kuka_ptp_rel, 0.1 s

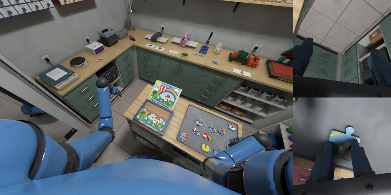R joints 62 14 87 0 -101 23, 290 -604 29, 0 0 -100, 100 9 0, 30. L joints 14 20 102 5 -102 -14, 590 324 168, 35 -1 -94, 3 100 0, 94. Torso joints 765. Base. Camera 103 7 822, 59 6 -81, 9 -100 0

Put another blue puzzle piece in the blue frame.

R: GRIP(0.3)
